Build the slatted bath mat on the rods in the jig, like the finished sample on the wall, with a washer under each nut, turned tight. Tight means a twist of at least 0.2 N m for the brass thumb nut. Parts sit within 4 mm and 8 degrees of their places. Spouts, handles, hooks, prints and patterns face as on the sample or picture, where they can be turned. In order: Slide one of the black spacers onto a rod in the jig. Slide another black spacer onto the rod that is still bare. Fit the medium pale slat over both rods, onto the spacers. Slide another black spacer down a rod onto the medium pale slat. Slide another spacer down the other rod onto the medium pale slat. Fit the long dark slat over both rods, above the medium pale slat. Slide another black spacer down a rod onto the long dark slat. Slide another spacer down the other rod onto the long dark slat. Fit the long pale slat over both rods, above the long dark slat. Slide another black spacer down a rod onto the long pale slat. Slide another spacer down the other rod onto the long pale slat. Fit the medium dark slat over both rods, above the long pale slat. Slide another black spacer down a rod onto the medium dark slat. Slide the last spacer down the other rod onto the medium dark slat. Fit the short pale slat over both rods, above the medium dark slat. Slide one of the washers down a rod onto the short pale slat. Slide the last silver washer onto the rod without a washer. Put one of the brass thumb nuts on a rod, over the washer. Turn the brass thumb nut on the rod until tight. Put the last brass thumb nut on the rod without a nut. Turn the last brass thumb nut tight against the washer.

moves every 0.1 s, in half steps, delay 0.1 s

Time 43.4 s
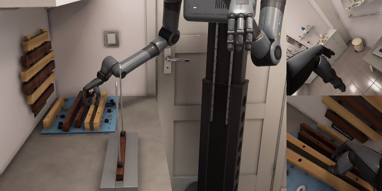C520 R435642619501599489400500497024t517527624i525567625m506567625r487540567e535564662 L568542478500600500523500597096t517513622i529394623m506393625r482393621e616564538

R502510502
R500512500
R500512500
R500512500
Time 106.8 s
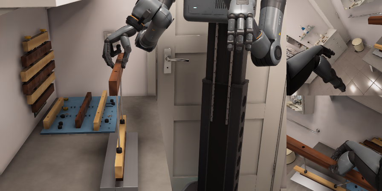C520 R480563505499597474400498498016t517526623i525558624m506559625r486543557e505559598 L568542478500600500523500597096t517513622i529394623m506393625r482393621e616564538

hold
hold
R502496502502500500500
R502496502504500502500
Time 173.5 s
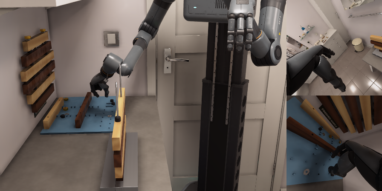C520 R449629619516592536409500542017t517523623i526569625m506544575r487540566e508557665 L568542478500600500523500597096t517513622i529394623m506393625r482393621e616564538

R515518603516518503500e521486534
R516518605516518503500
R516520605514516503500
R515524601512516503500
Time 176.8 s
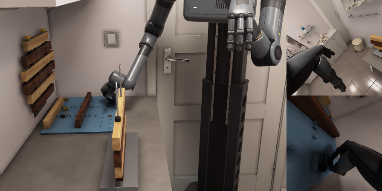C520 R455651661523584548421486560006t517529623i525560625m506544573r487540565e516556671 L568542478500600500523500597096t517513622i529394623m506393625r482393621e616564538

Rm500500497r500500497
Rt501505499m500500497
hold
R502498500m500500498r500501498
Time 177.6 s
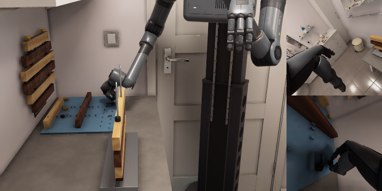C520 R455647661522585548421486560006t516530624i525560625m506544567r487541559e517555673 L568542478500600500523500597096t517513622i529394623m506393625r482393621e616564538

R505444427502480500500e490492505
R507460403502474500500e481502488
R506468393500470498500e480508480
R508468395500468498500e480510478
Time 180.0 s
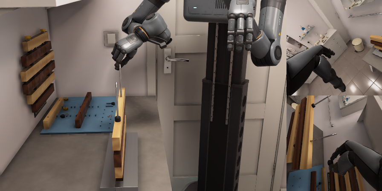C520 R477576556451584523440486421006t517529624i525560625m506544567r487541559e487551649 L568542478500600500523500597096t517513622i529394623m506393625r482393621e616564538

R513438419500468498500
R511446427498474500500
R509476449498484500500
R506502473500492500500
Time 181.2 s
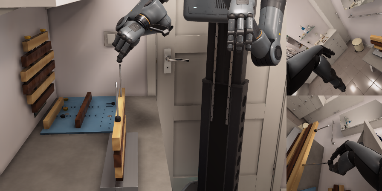C520 R481564534447584509463487408006t517529624i525560625m506544567r487541559e482550632 L568542478500600500523500597096t517513622i529394623m506393625r482393621e616564538

R500512500
R500512500
R500510500
hold
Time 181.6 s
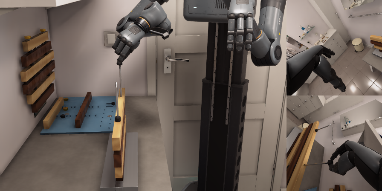C520 R481567534447584508463486408006t517529624i525560625m506544567r487541559e483550633 L568542478500600500523500597096t517513622i529394623m506393625r482393621e616564538

hold
hold
R500514502500498496500
R498528502499498490500
R496526502496500478500
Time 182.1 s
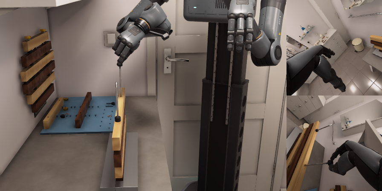C520 R481568534448585508464486408006t517529624i525560625m506544567r487541559e483550634 L568542478500600500523500597096t517513622i529394623m506393625r482393621e616564538

R494516501493500469500e502498524
R494512503493500465500
R494510503493500463500
R494510503493500463500
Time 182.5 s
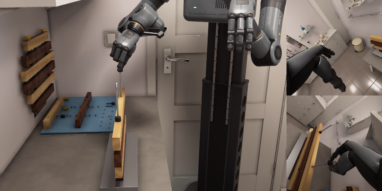C520 R480573534467594505461491408006t517529624i525560625m506544567r487541559e484550639 L568542478500600500523500597096t517513622i529394623m506393625r482393621e616564538

R494510501491500465500
R494510501491500465500
R494512503493500463500
R492514503493500463500
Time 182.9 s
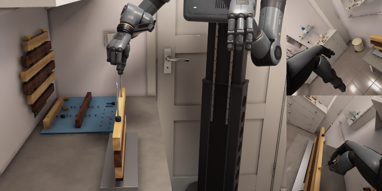C520 R480576534495600498459496409006t517530624i525559625m506544567r487541559e486551644 L568542478500600500523500597096t517513622i529394623m506393625r482393621e616564538

R492512501491500463500
R494514501491500463500
R494518503493500465500
R496534502493500470500
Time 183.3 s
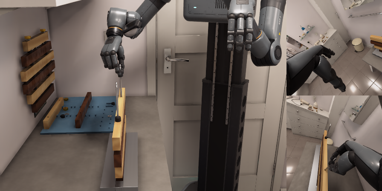C520 R480579534524597492459503409005t517530624i525559625m506544567r487541559e488552648 L568542478500600500523500597096t517513622i529394623m506393625r482393621e616564538

R496552500494500478500
R498570500
R500576500500500498500t500504499i500496498
R502560500t500501500i500499500
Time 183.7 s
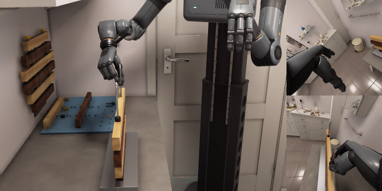C520 R479589534539591489460506408005t517530624i525559625m506544567r487541559e492554649 L568542478500600500523500597096t517513622i529394623m506393625r482393621e616564538

R500538500t500499500i500501500
R500518500i500501500
Rt500498500i500502500
R500500502t500497500i500503500
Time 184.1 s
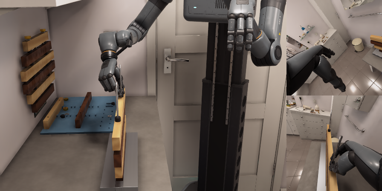C520 R479599534540591489460506408007t516528624i525560625m506544567r487541559e494556648 L568542478500600500523500597096t517513622i529394623m506393625r482393621e616564538

Rt501494500i501507500m500500501r500500501
R500500500i501508500m500500504r500499504
Rt500498500m500500506r500499505
Rm500500505r500499505
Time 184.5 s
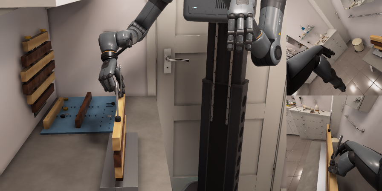C520 R479599534539591489460506408015t517523624i525567625m506544569r487541561e494556649 L568542478500600500523500597096t517513622i529394623m506393625r482393621e616564538

R498494500m500500503
R492478501500502498500m500500502r500500502
R488466503
R488466503
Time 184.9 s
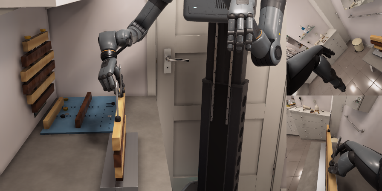C520 R478597534540591489460506409017t517523624i526570625m506544574r487540566e493556649 L568542478500600500523500597096t517513622i529394623m506393625r482393621e616564538

R488474503
R494486501
hold
hold
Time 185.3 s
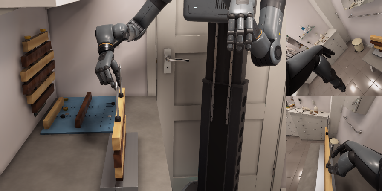C520 R476591534540591489460506409017t517523624i526570625m506544575r487540566e491554649 L568542478500600500523500597096t517513622i529394623m506393625r482393621e616564538

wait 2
Rt500494501i501508501m500500508
Rt500481502i502521502m500509529
Rt500472500i503527500m500537545
Rt500472497i502524497m500560538
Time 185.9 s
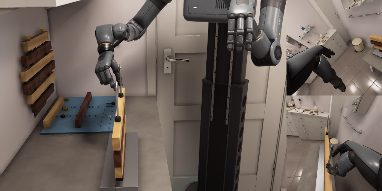C520 R476591534540591489460506409029t517516625i526579627m506544586r487540566e491554649 L568542478500600500523500597096t517513622i529394623m506393625r482393621e616564538

Rt500481496i502516496m500545520
Rm500526502
Rm500512500
hold
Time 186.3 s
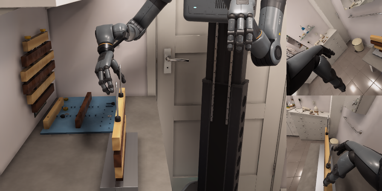C520 R476591534540591489460506409096t516488622i529605624m506599625r487540566e491554649 L568542478500600500523500597096t517513622i529394623m506393625r482393621e616564538

R496502504500502500500t500504501i499492501m500493500
R485506515500506502500t500509501i499486501m500489499
R469512533500510502500t500511502i499486501m500490500
R451522553502516502500t500513501i499488500m500490500
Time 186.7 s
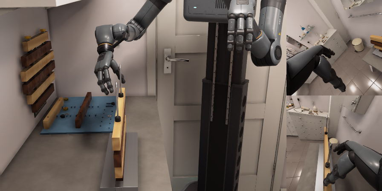C520 R475592536539591488458506410089t517492623i528597625m506598625r487540566e492554650 L568542478500600500523500597096t517513622i529394623m506393625r482393621e616564538

R438530566502522502500t500513500i499488500m500488500
R432532572502528504500t500511500i499489500m500488500
R433532574505532506500t500510500i499490500m500488500
R438532570505534506500t500511500i500495500m500495500
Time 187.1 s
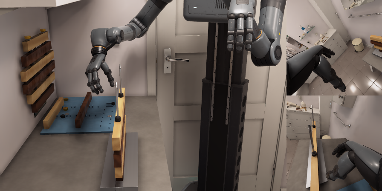C520 R462598549535592483443506418059t517507624i527581625m506585625r487540566e496552660 L568542478500600500523500597096t517513622i529394623m506393625r482393621e616564538

R444530565505536506500i500497500m500495500
R449526561505536506500t501500500i500498500
R451526561505534506500t500499500i500499500m500499500
R448532569504526504500t500500499i500499500m500499500
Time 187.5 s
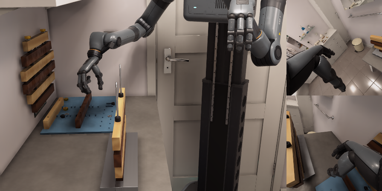C520 R448604563526594477423506436043t517517624i526576625m506577625r487540566e503553666 L568542478500600500523500597096t517513622i529394623m506393625r482393621e616564538

R447536577502522504500t500506499i500497499m500498499r500500499
R450536587502522504500t500503500i500500499m500498500r500500501
R460538592502526504500t500503500i500499500m500498500r500500499
R470540593503528506500t500499500i500502500m500500501r500500501
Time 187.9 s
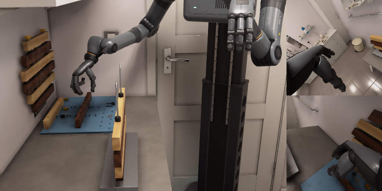C520 R436612580519595475412505452039t517519623i526573624m506575624r487540566e509553670 L568542478500600500523500597096t517513622i529394623m506393625r482393621e616564538

R477540595505530506500
R479540596504532504500t500499500i500501500
R479542596504532504500m500500499
R477544597505530506500
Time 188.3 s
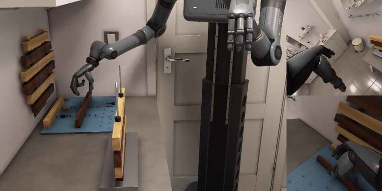C520 R430620601510596474404503474040t517518623i526575624m506575625r487540567e519555673 L568542478500600500523500597096t517513622i529394623m506393625r482393621e616564538

R478548590505526506500
R481554578502520504500
R485554558502514502500
R493544531
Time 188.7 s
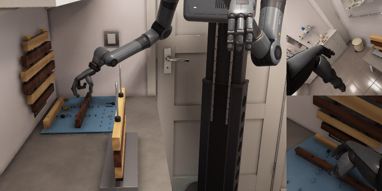C520 R425631621502597474400500493040t517518623i526575624m506575624r487540567e525558672 L568542478500600500523500597096t517513622i529394623m506393625r482393621e616564538

R497532510
R500516502
R500504500
hold
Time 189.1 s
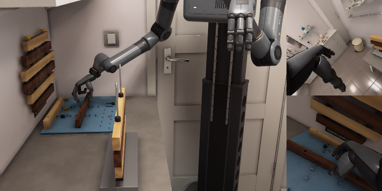C520 R423639625501597475400500496040t517518623i526575624m506575624r487540567e525559669 L568542478500600500523500597096t517513622i529394623m506393625r482393621e616564538

hold
hold
R500514500
R500528500500502500500
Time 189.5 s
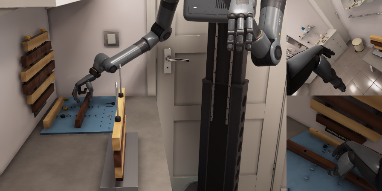C520 R423639625501597475400500496040t517518623i526575624m506575624r487540567e525559669 L568542478500600500523500597096t517513622i529394623m506393625r482393621e616564538

R500534500
R500532500
R500528500
R500524500
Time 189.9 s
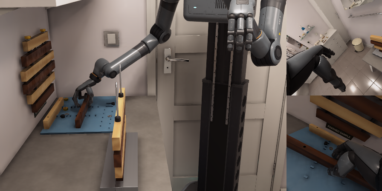C520 R423646625501597475400500497040t517518623i526575624m506575624r487540567e524561666 L568542478500600500523500597096t517513622i529394623m506393625r482393621e616564538

hold
R500504502
hold
Rt500504500i500496500m500496500
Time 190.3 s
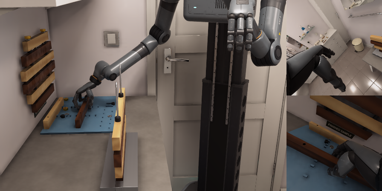C520 R423649625501597475400500497040t517518623i526575624m506575624r487540567e523562664 L568542478500600500523500597096t517513622i529394623m506393625r482393621e616564538

hold
Rt500504500i500496500m500496500
Rt500503500i500496500m500496500
Rt500503500i500496500m500496500
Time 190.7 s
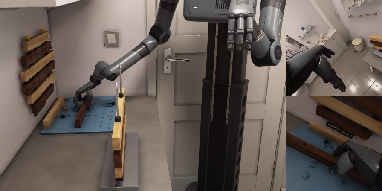C520 R423649625501597475400500497032t517522623i526571624m506571624r487540567e523562664 L568542478500600500523500597096t517513622i529394623m506393625r482393621e616564538

Rt500503500i500496500m500496500
Rt500503500i500496500m500496500
Rt500503500i500496500m500496500
Rt500503500i500496500m500496500
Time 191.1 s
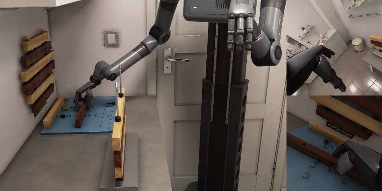C520 R423649625501597475400500497024t517525623i525566624m506566624r487540567e523562664 L568542478500600500523500597096t517513622i529394623m506393625r482393621e616564538

Rt500504500i500496500m500496500
Ri500501500m500501500
R502500500i500499499m500498499
Rt501513496i499493498m500493497r500500498
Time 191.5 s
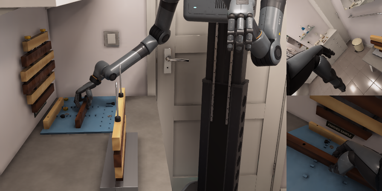C520 R423649625501597475400500497020t517528624i525564625m506565625r487540567e523562664 L568542478500600500523500597096t517513622i529394623m506393625r482393621e616564538

Rt502522492i499488496m500488495r500500497
Rt503525491i499487496m500487495r500500497
Ri499487496m500487495r500500497
Rr500500497
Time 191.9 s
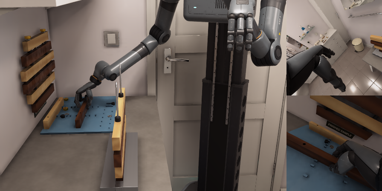C520 R423649625501597475400500497016t517530623i525563624m506563624r487540564e523562664 L568542478500600500523500597096t517513622i529394623m506393625r482393621e616564538

Rr500500497
Rr500500497
R504500500
R512498501r500501497
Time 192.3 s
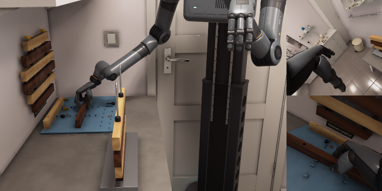C520 R423649625501597475400500497016t517530623i525562624m506562624r487540560e523562664 L568542478500600500523500597096t517513622i529394623m506393625r482393621e616564538

R520498500
R526500502500500500500
R530500501i499486495m500486494r500501499
R530500501
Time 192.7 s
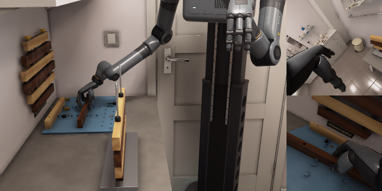C520 R426648625500597475400499497016t517531623i525563625m506564625r487541558e526562664 L567542478501600500523500597096t517513622i529394623m506393625r482393621e616564538

R526500502
R520500502
R514500501
hold
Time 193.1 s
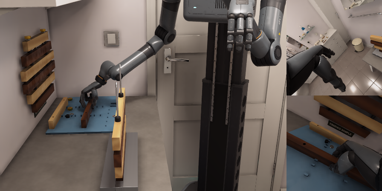C520 R430648625500597475400499497016t517531623i525563624m506564625r487542557e530563665 L568542478500600500523500597096t517513622i529394623m506393625r482393621e616564538

hold
R508500501
hold
R506492501
R506474501
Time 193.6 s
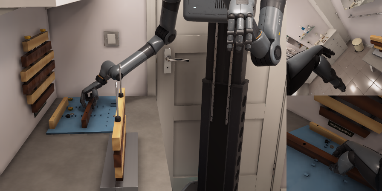C520 R430648625500597475400499497016t517531623i525563624m506564625r487542557e531563665 L568542478500600500523500597096t517513622i529394623m506393625r482393621e616564538

R504448500
R504420498e512476541
R506406481e511478537
R512414453e513492513
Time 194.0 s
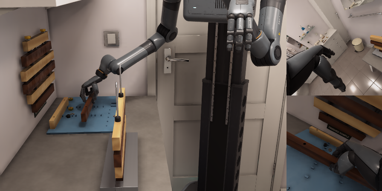C520 R431638625500597475400500497016t517530623i525563624m506563624r487542557e533560670 L568542478500600500523500597096t517513622i529394623m506393625r482393621e616564538

R516428430e511506491
R518438414e508514477
R520442408e503520470
R524444407e497520466
